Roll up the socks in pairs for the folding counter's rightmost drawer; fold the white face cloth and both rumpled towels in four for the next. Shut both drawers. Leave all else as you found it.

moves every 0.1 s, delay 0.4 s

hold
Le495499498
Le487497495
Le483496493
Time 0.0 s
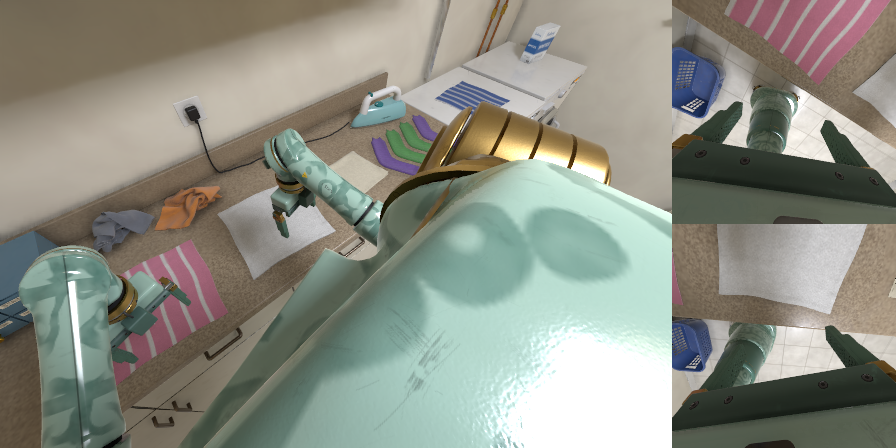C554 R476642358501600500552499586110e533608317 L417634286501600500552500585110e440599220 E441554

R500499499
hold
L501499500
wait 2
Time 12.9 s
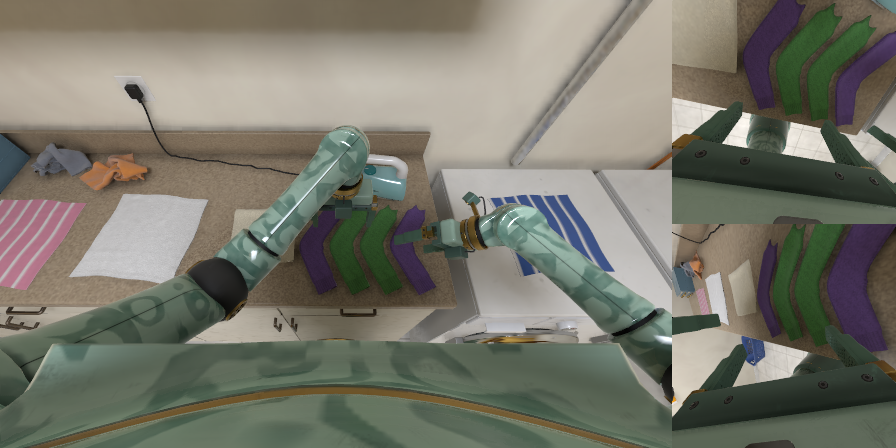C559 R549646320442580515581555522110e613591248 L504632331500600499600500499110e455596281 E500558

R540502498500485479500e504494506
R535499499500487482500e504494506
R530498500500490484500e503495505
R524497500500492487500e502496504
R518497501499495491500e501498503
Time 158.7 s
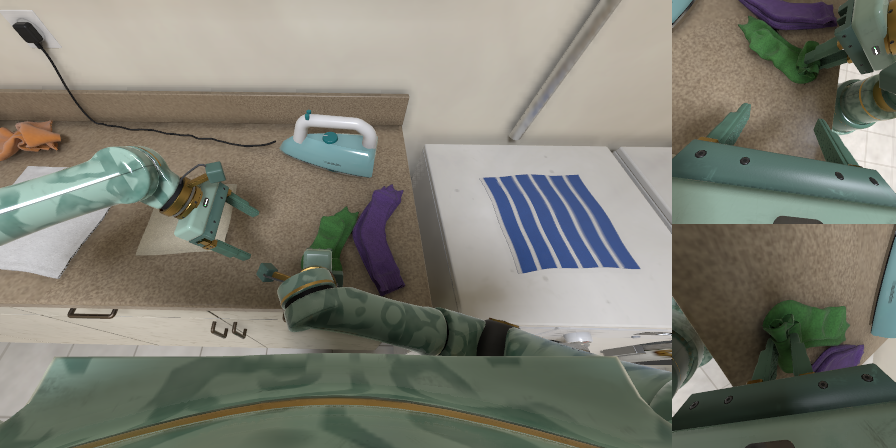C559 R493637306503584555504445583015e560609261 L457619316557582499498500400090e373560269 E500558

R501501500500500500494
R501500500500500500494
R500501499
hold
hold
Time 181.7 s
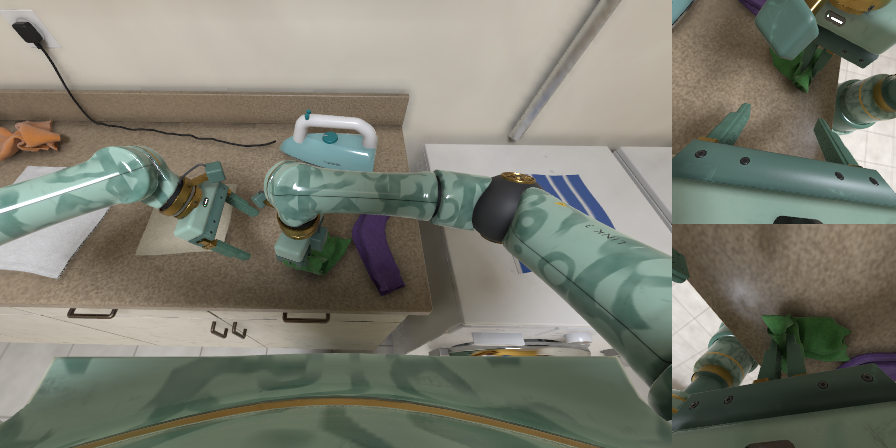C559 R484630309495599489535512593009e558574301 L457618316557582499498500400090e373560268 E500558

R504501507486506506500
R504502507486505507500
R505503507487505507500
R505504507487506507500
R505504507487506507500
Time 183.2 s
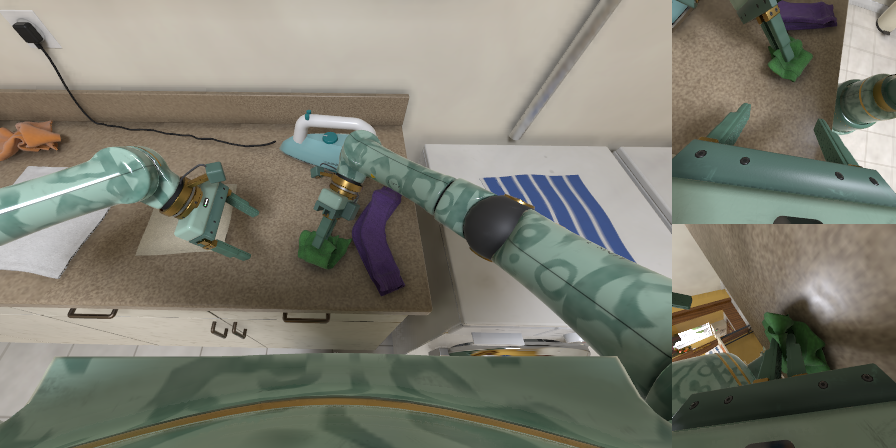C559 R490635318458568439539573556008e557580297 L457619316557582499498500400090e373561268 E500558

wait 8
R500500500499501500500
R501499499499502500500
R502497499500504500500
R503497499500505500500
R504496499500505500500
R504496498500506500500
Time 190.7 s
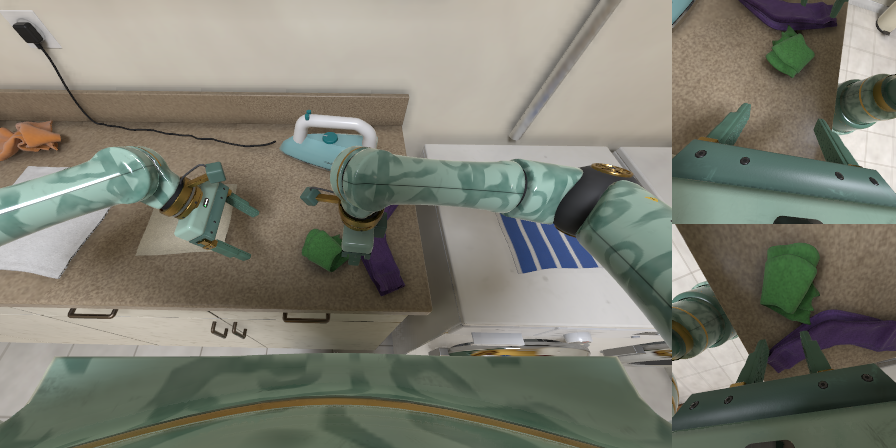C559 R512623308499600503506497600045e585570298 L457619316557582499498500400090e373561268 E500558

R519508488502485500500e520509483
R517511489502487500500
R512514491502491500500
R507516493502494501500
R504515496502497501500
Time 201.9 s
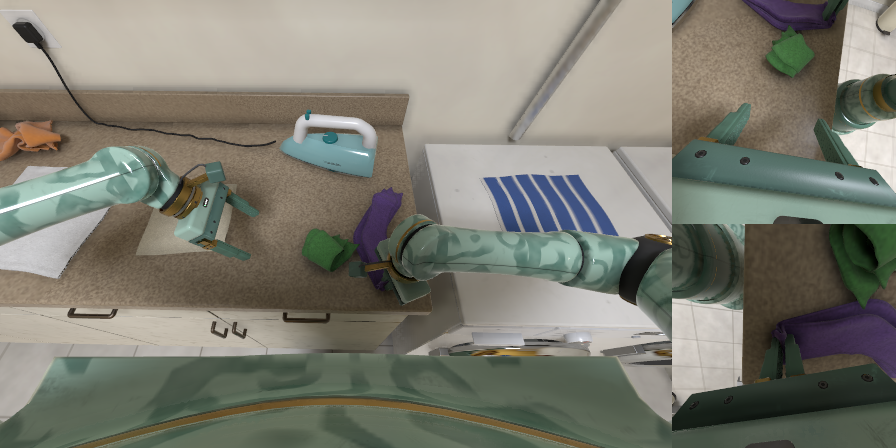C559 R528640298496599511464489593006e602581281 L457619316557582499498500400090e373560269 E500558

R499488502488500496500
R499489503487500495500
R498490504486500494500
R497492506485500494500
R497493507484500493500
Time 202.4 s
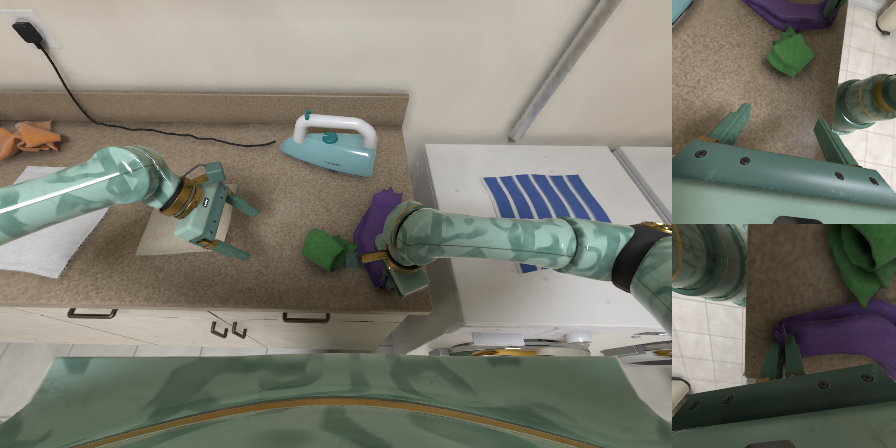C559 R528636298500600498464502593005e598577287 L457619316557582499498500400090e373560268 E500558

R497494508483500493500
R496496508484500494500
R496498508484500494500
R497501508485500494500
R496502509485500494500
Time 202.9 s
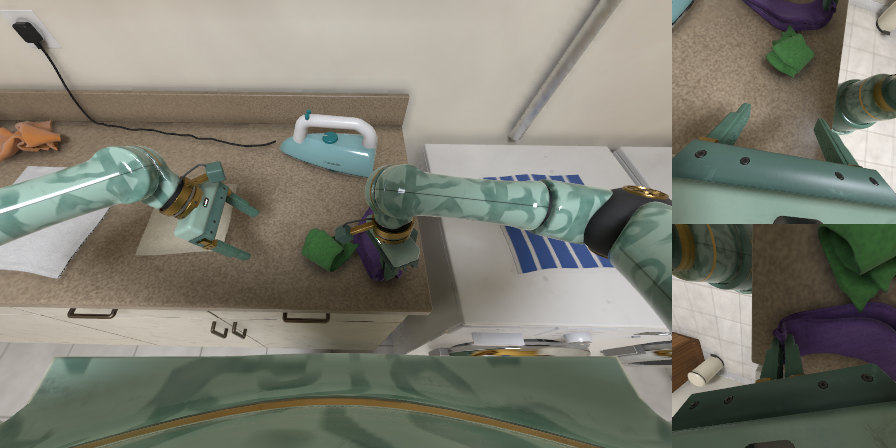C559 R527632301511595472466530589005e588570297 L457619316557582499498500400090e373560269 E500558

R496504509486500494500
R497505508487500494500
R498507506489500495500
R498507504491500497500
R499507502493500498500
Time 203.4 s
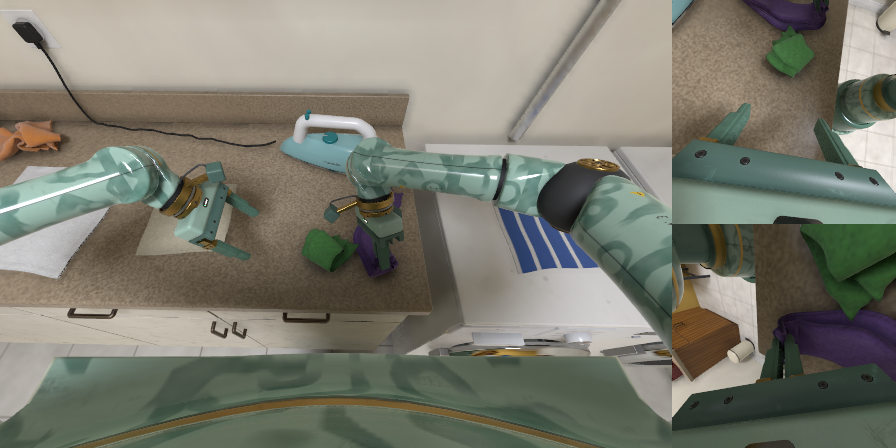C559 R525632306520581446471558576004e573568303 L457619316557582499498500400090e373560269 E500558

R499505502495499498500
R500503501
hold
hold
hold
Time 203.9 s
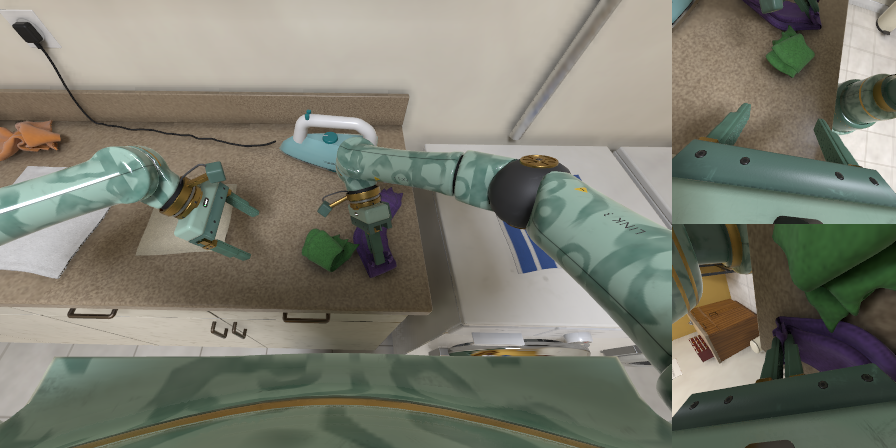C559 R524636309525569432475572564004e560569303 L457619316557582499498500400090e373560268 E500558

hold
hold
hold
R500499499500500500510
R501499498500500500504
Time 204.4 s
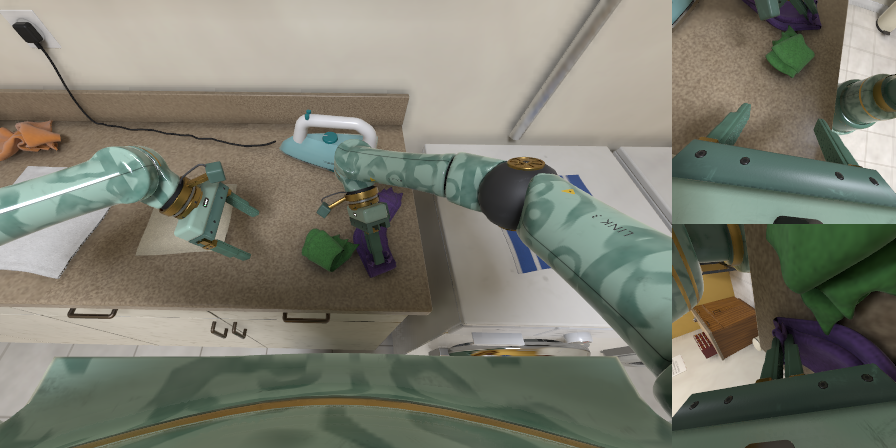C559 R524636309526568432475573563004e560569303 L457619316557582499498500400090e373560268 E500558

R501498498
R500498498500501500496
R500498498
R501498498
R501498498500500500507
hold
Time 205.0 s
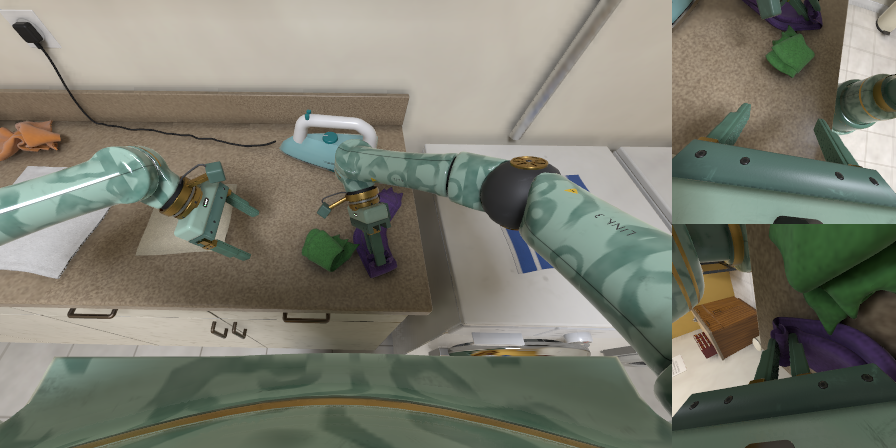C559 R524636308526568432475573564014e561569303 L457619316557582499498500400090e373560268 E500558

R500498499
hold
hold
hold
R499500502501499500500
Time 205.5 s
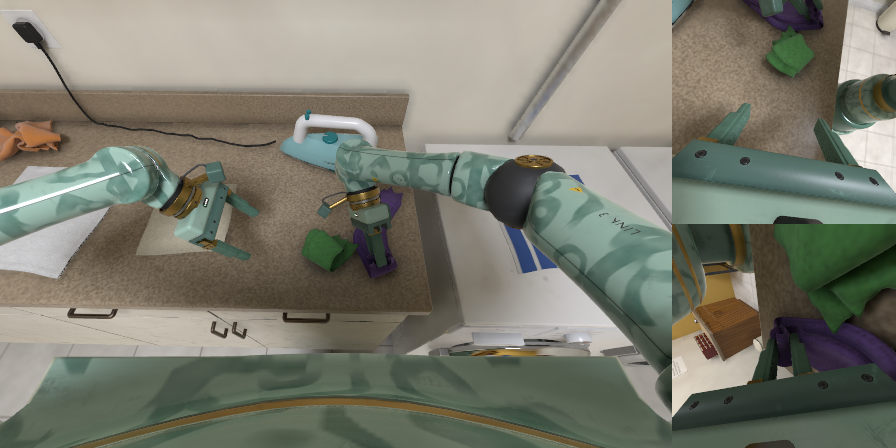C559 R524635308526568431476573564018e562569304 L457619316557582499498500400090e373560268 E500558

R498500506503499501500
R497499510505500502500
R496498512507500502500
R495497513509500503500
R494495514511499504500
R495493512512499505500
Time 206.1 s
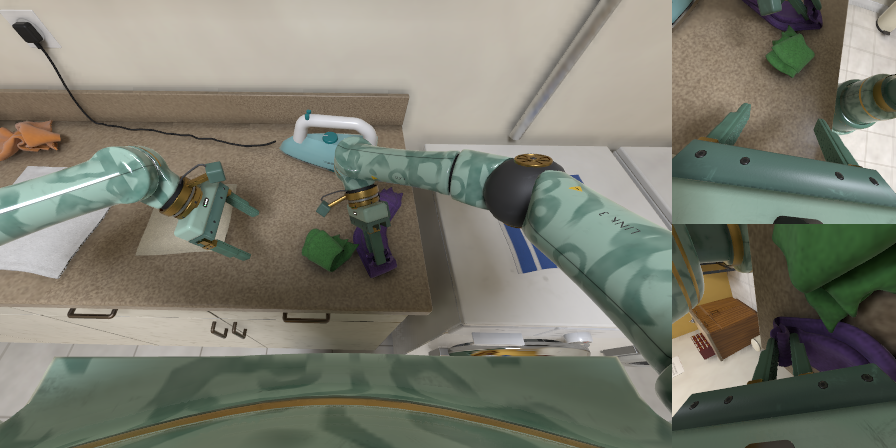C559 R523635310525571434474571566018e561568304 L457619316557582499498500400090e374560268 E500558

R496490508512500505500
R499488504512501505500
R500488501512500505500e525499497
R501488498513500505500
R502490496513500505505
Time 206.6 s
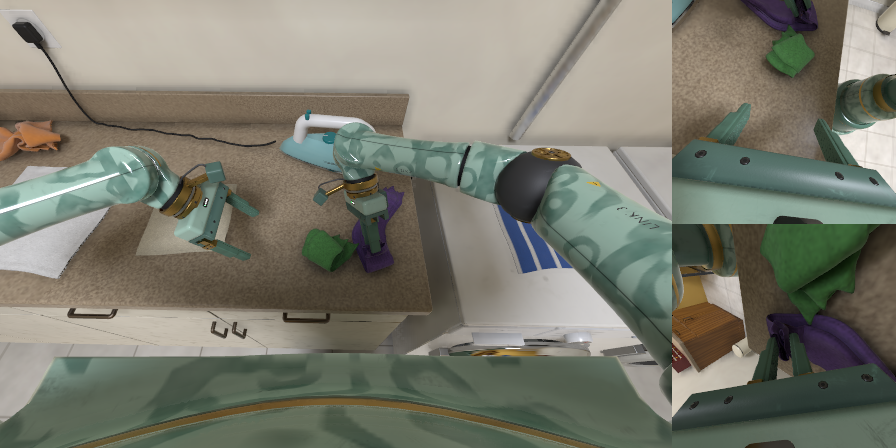C559 R521632316520584449470555578018e567566304 L457619316557582499498500400090e374560268 E500558

R502493494513500505500
R503497492513500506510
R504499491514500506500
R504500491514500506514
R504500490515500506500
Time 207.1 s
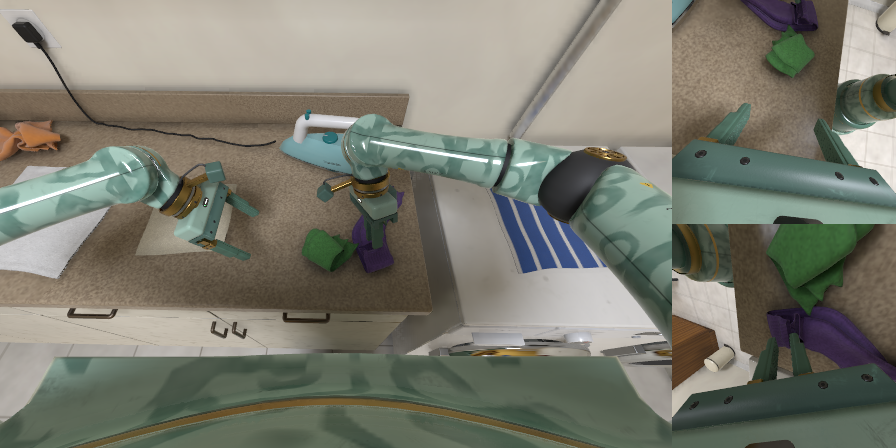C559 R521626315512595471466532588018e580565302 L457618316557582499498500400090e373560268 E500558

R504499490515500506504
R504499490514500506500
R503499491512500505500
R502499493509500504500
R502499495507500503500
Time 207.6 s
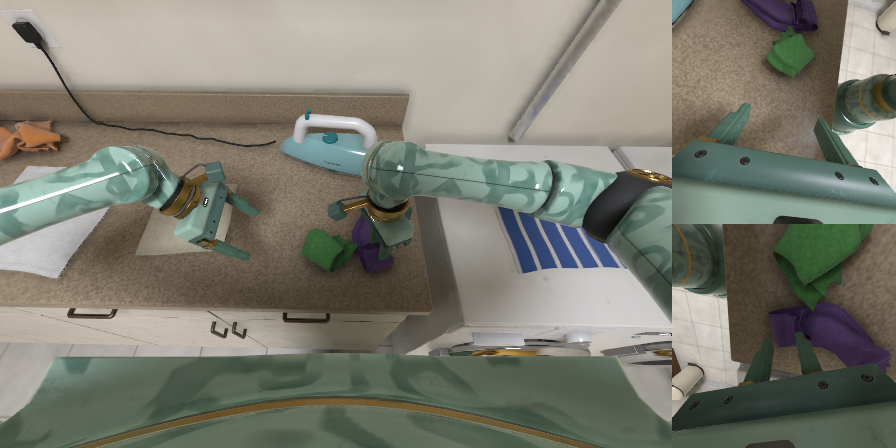C559 R523626311502600497464503593036e592569295 L457619316557582499498500400090e373560268 E500558

hold
R500500499501500500503
hold
hold
hold
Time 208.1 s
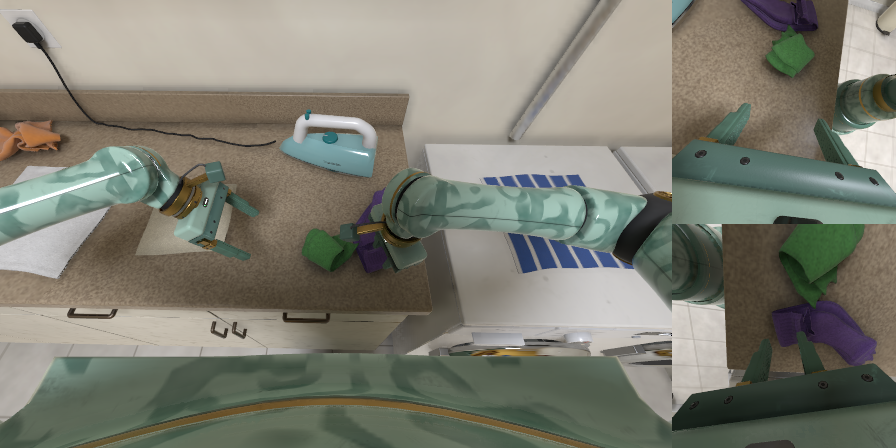C559 R524626308495599513464486592036e599572290 L457619316557582499498500400090e373560269 E500558

hold
R500502499503500501500
R500505500505500502500
R500508499508500504500
R500511499511500505500
R500513500511500505500
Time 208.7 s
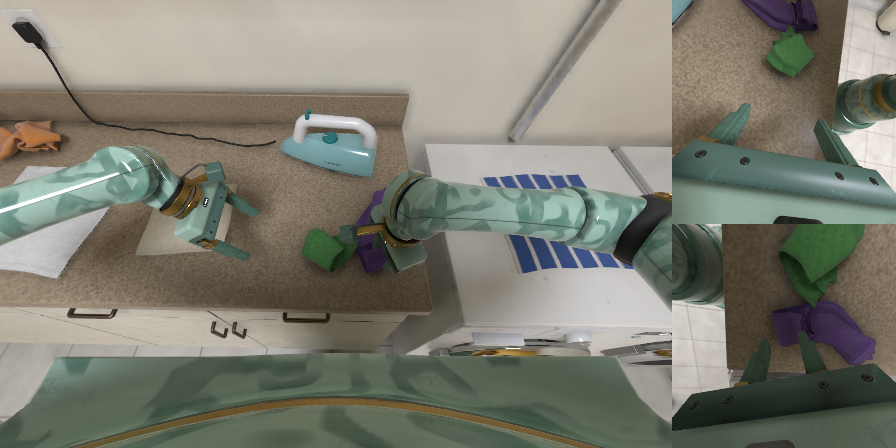C559 R524626308495599513464486592039e598572290 L457618316557582499498500400090e373560269 E500558

R500514501510500504500
R500514501507500503500
R499513501504500502500
R499510501503500501500
R499507501
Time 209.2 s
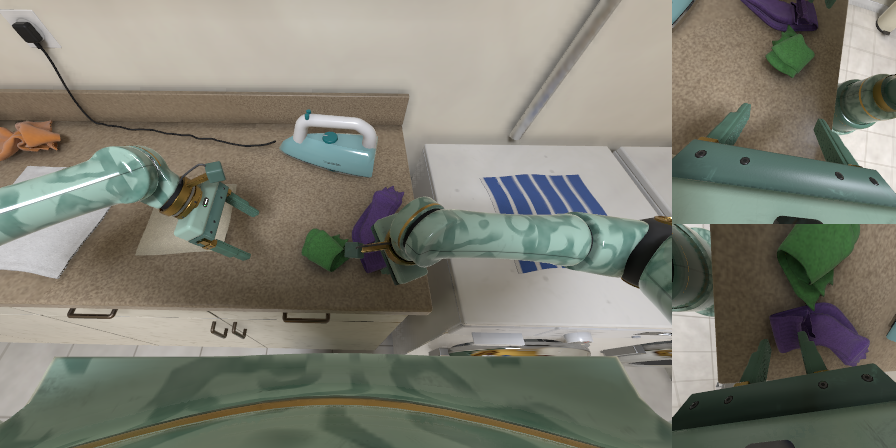C559 R524631308489595529466469589039e602578283 L457618316557582499498500400090e373560269 E500558

R500504501
hold
hold
hold
R500500499500500500496
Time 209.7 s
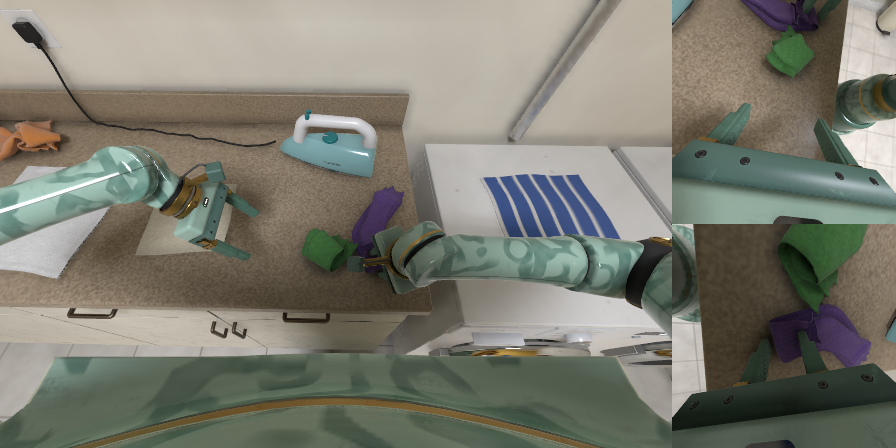C559 R524637309487593535466463586039e603581280 L457619316557582499498500400090e373560269 E500558

R500501500500500501492
R500502500
R500501501500500500495
hold
R499500501500500500494
R499501501
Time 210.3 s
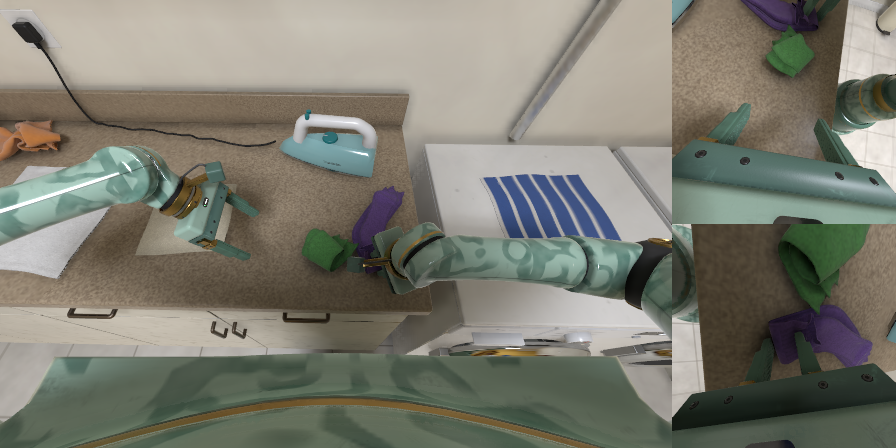C559 R524637309486593535467462586031e603581279 L457619316557582499498500400090e373560268 E500558

R500501501500500500496
R500501501
R500501501500500500495
hold
R499501501
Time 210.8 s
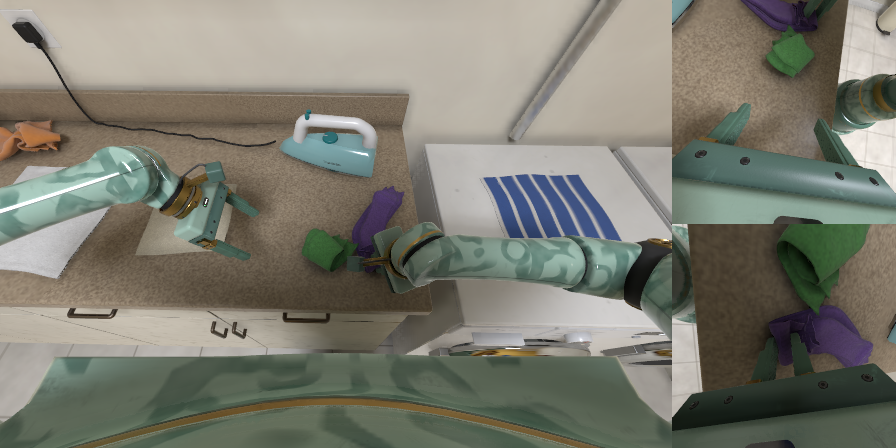C559 R524638309486593535467462586016e602581280 L457619316557582499498500400090e373560269 E500558

R499501500500500500497
R500500500500500500497
hold
R500501500
hold
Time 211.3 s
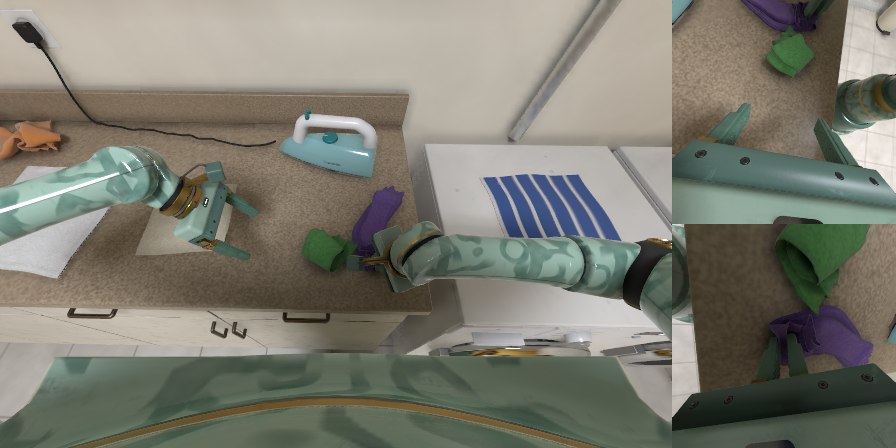C559 R523638310486593535467462586009e602582280 L457619316557582499498500400090e373560269 E500558

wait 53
R501499498498501499500
R501497495496501498500
R502494493493501497500
R503492491491502497500
R503490489489503496500
R503489488488503496500
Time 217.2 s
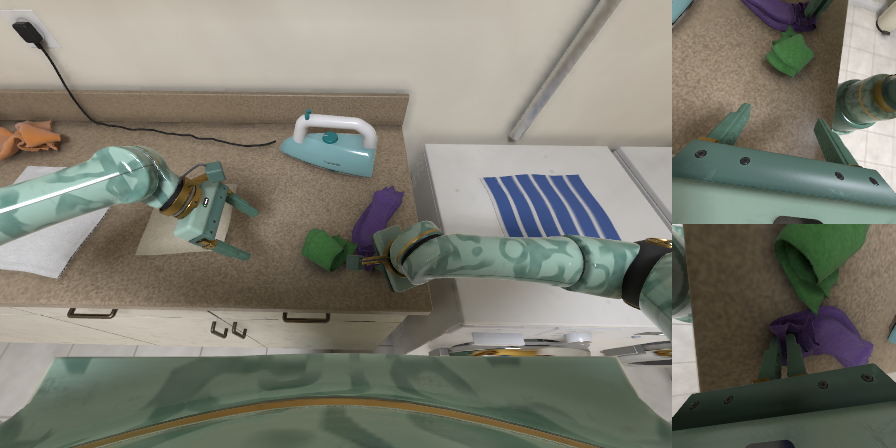C559 R524638309487593533467464587008e602581280 L457618316557582499498500400090e373560269 E500558

R503489489488504496500
R504489490487504495500
R503491493486504495500e492491512
R502492497486504496500
R500495502485504496500
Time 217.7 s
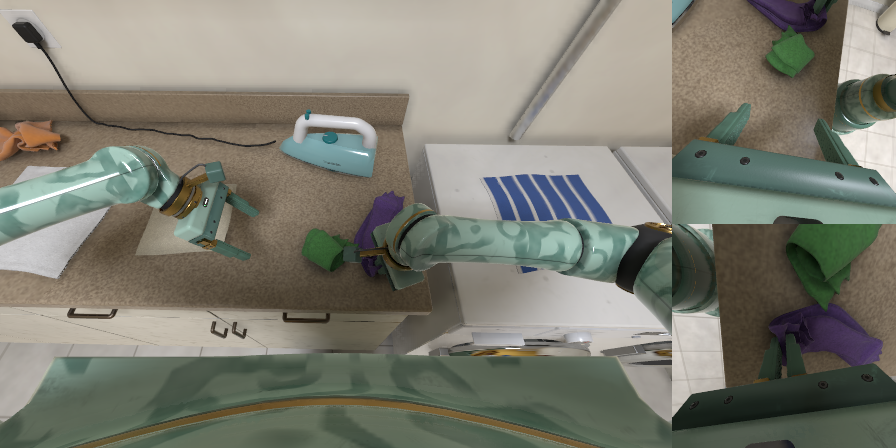C559 R525633304494598517469482593008e600577286 L457618316557582499498500400090e373560268 E500558

R499496506485504496500
R499497509484505496500
R499497510484506496500
R498497510484505497495
R499498510485505497500
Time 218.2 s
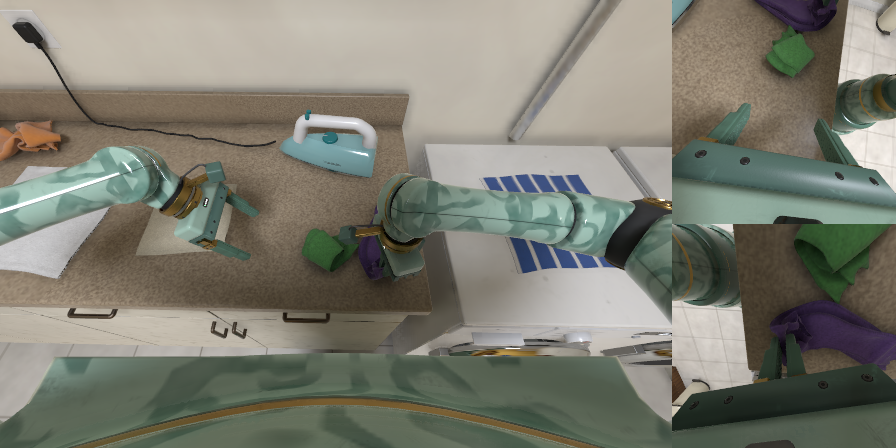C559 R526630303501600492476508597008e595572292 L457619316557582499498500400090e373560269 E500558

R499500510486505498500
R499501510486505498500
R499503509486505499500
R499504509486506499500
R499505509487505498500
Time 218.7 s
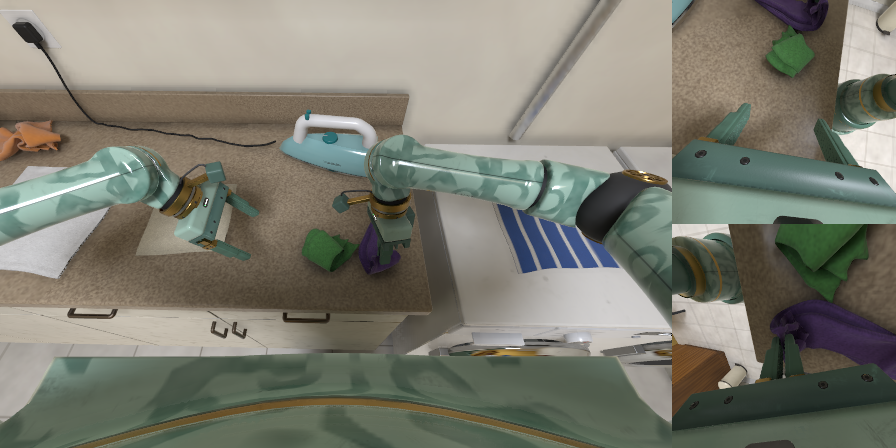C559 R525628308505593464486537592005e587568298 L457619316557582499498500400090e373560269 E500558

R499505510488505498500
R500506509489504499500
R500507508489504500500
R500509506491503499500
R500509505493502499500
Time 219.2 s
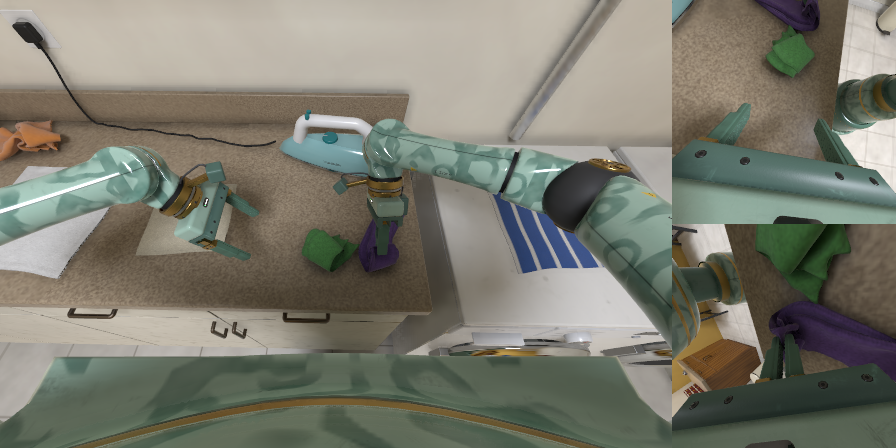C559 R525631313503581441495559581005e577568302 L457619316557582499498500400090e373560268 E500558

R500507503495502500500
R500505502497502500500
hold
R500501500499500500500
hold
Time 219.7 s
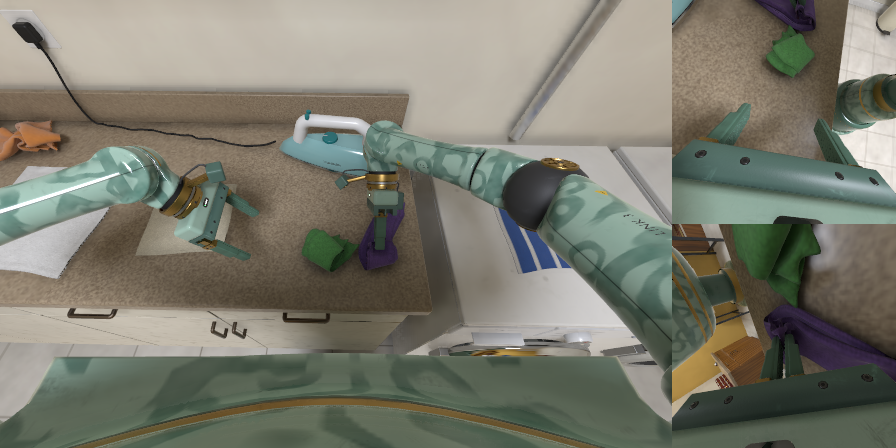C559 R525635317500570428500572570005e565570303 L457619316557582499498500400090e373560268 E500558

hold
hold
R500500498500501500500
R500500496500503500500
R500500496500504500500
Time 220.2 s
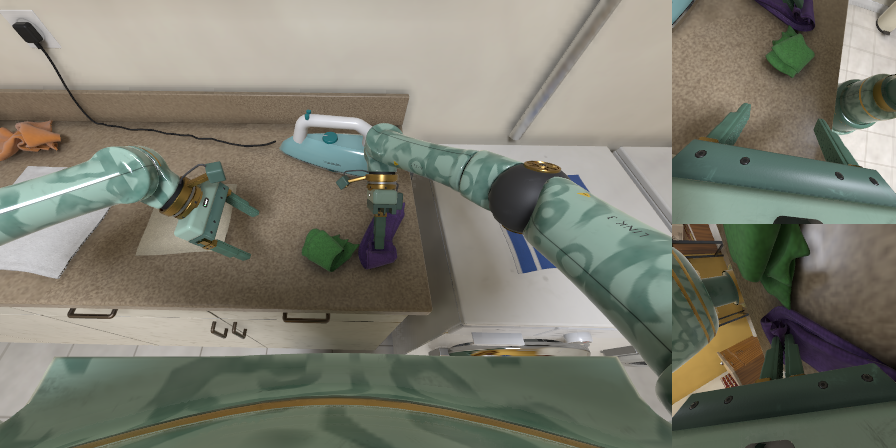C559 R525636317499568427501573568005e563570303 L457619316557582499498500400090e373560268 E500558

R500499496500503500500
hold
R500500499500501499500
hold
hold
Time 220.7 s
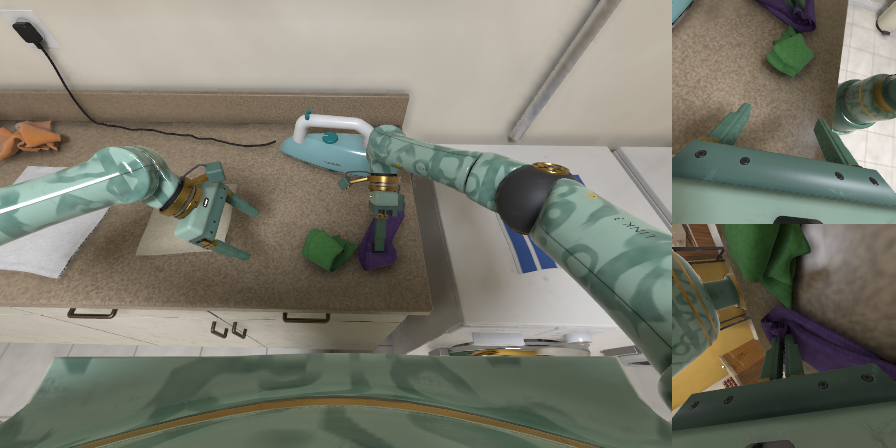C559 R524636316496568427504573568005e567571302 L457619316557582499498500400090e373560268 E500558

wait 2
R500500500504500500510
R500501501508500500506
R500501501510500500500
R501501501510500500504
R500501502510500500500
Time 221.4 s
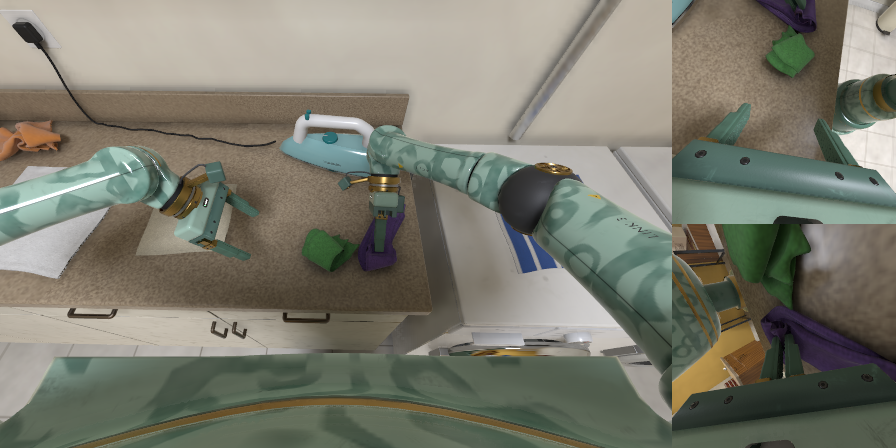C559 R524636316496569427505573568005e568571302 L457619316557582499498500400090e373560268 E500558

R500500502510501500505
R500500502511501500500
R501501502511500499504
R500501503511500499500
R500501503512500499504
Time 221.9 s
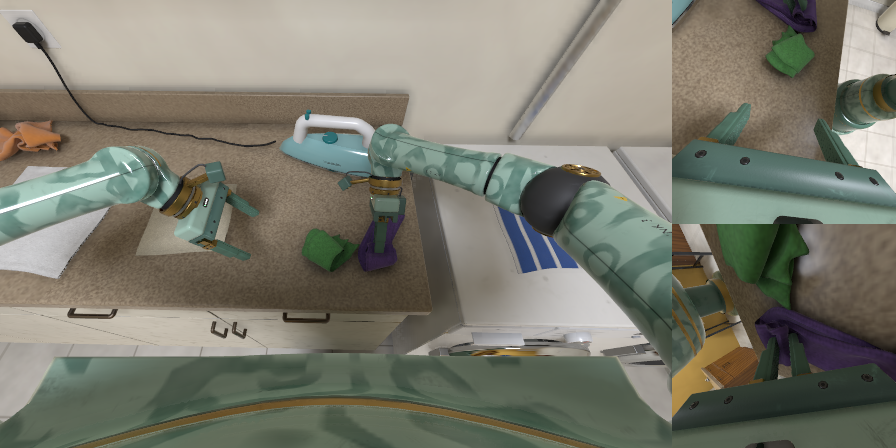C559 R524636317496580441505559580020e577570301 L457619316557582499498500400090e373560269 E500558

R500500502512500500500
R501500502511500500500
hold
R500500500502500500500
hold
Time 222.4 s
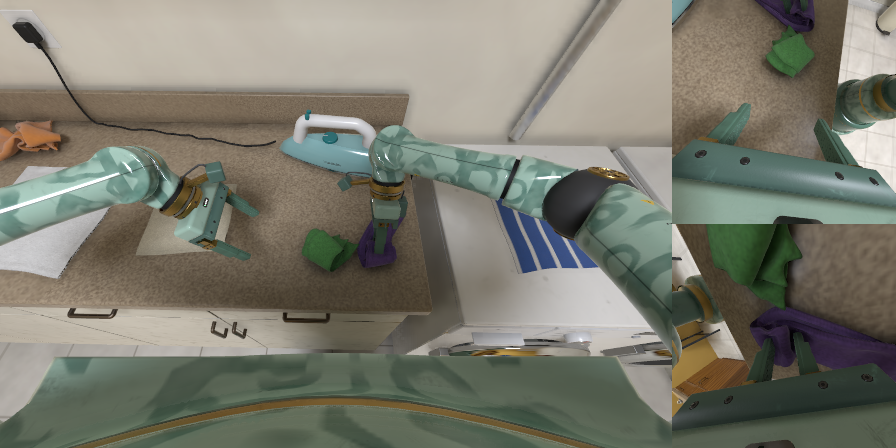C559 R525637318497591459506541591028e583570299 L457619316557582499498500400090e374560268 E500558

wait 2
R500498500
R500495501501500500500
R500492503502500499500
R500490503502500499500
R500489502503500500500
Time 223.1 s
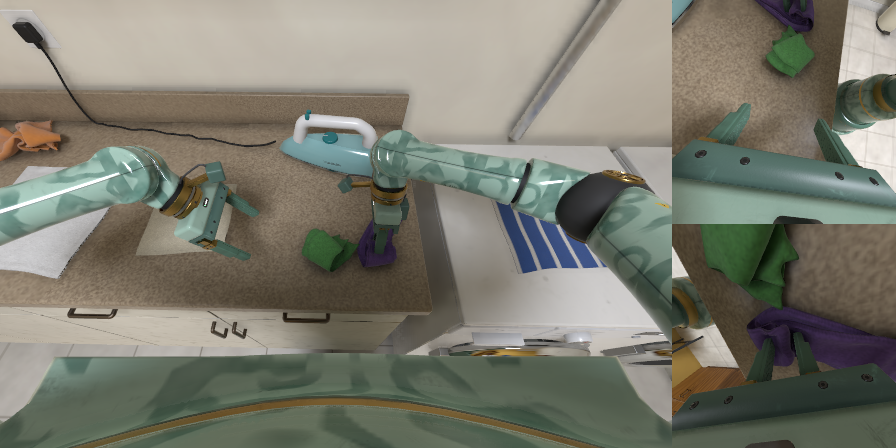C559 R525637319497594466506534594028e585570298 L457619316557582499498500400090e373560269 E500558

R501489501505500500505
R501490499507500499500
R500491496510500499506
R499493493512500499500
R499494491513500499506
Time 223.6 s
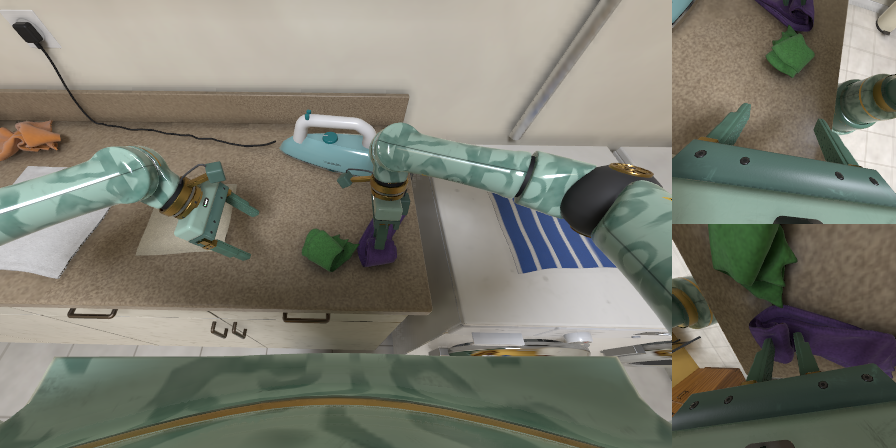C559 R525632320498595470507530595030e587567299 L457619316557582499498500400090e373560268 E500558

R500494491514500500500e511502494
R500494491515500500505e510503494
R500494491514500499500e507502495
R499495491512500499500e504500497
R499496493509500499500
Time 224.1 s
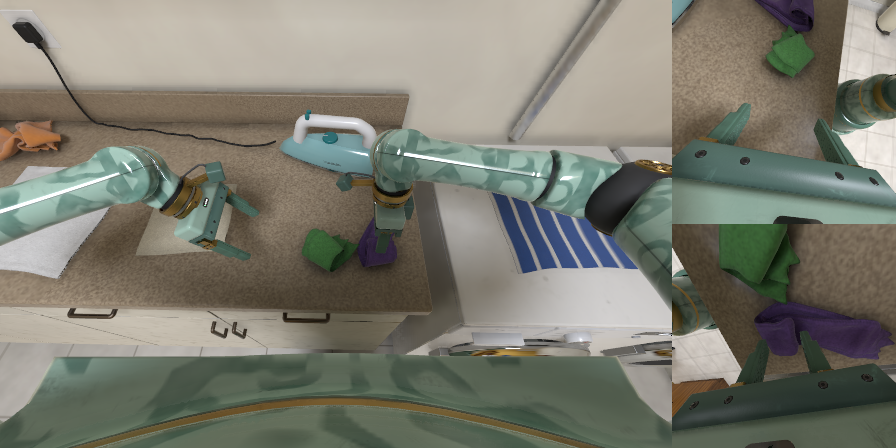C559 R524628317500599490507510599045e592566297 L457619316557582499498500400090e373561268 E500558

R500497495507500499500
hold
R501499499501500500503
R500500500
hold
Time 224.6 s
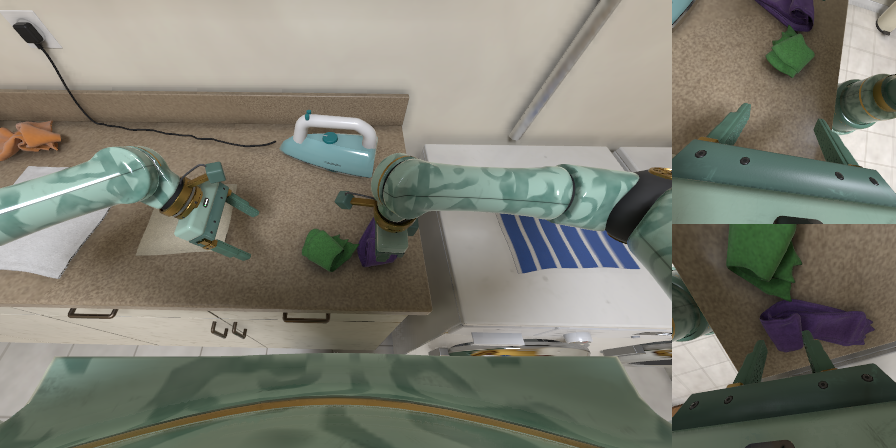C559 R524626314501599512507488599050e595566296 L457619316557582499498500400090e373561269 E500558

hold
hold
R500501499503499500500
R500503498506498500500
R500504496510497500500
R500505495513496500500
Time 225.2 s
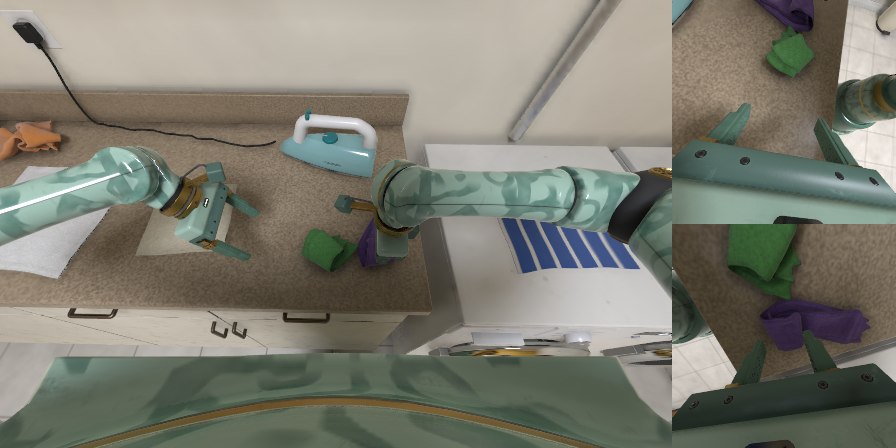C559 R524626313501599514507486599053e595566296 L457619316557582499498500400090e373561269 E500558

R500506495515495500500
R499507495515495500500
R499507496514496500500
R499509498512497500500
R499512500508498500500
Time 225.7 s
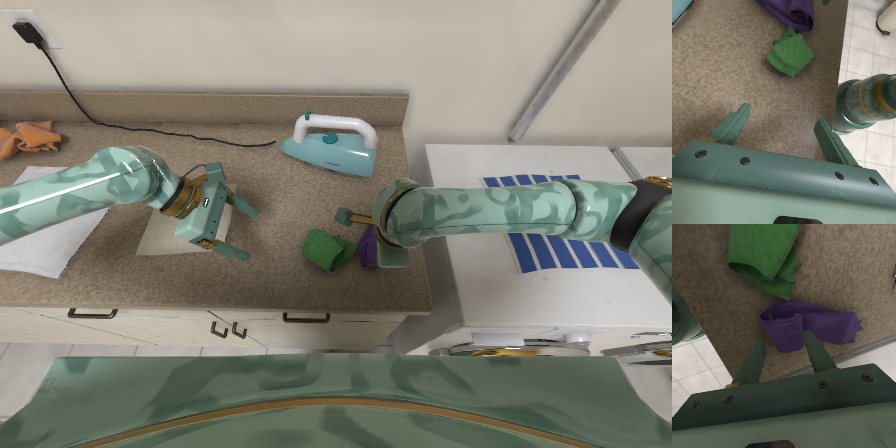C559 R524628312500596529502471596053e596570293 L457619316557582499498500400090e373561269 E500558

R499512503505499500500
R500510503
R500507502502500500500
R500504501
hold
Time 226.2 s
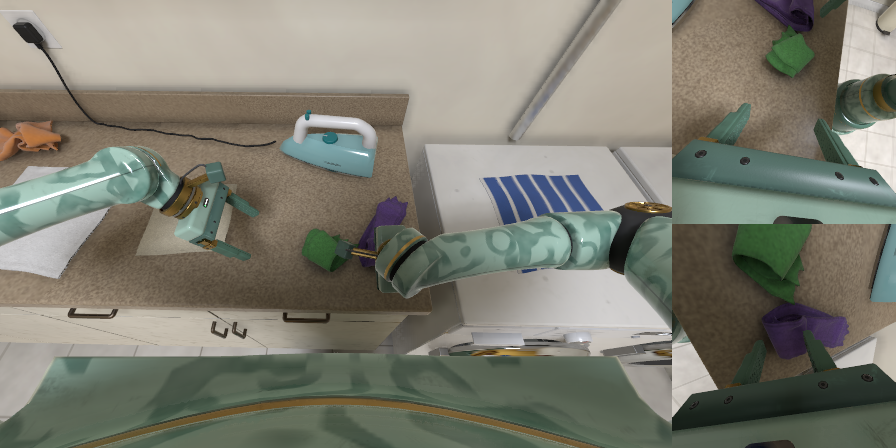C559 R523633311498588548496452588053e596576289 L457619316557582499498500400090e373561269 E500558

hold
hold
R500500500500500501497
R500501501499501501493
R500502501
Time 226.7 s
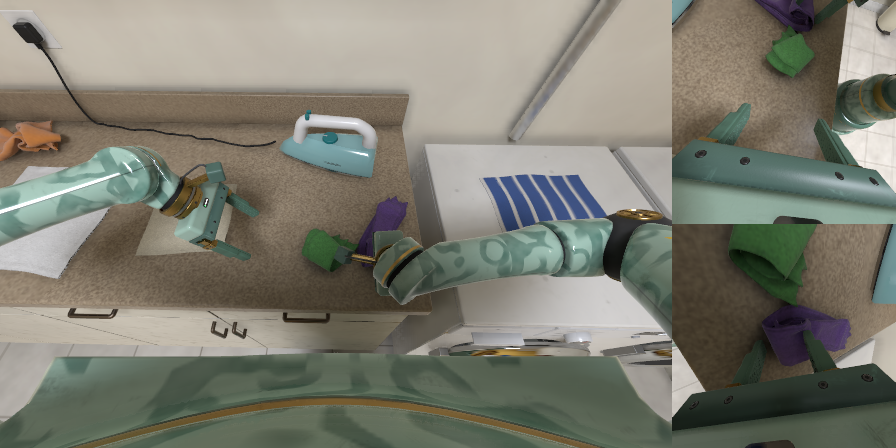C559 R523635312498587550496450586053e596577288 L457619316557582499498500400090e373561269 E500558

R500501500500500500496
R500501500
R500501500500500500493
R500501500
R500501500500500500497
R500501500
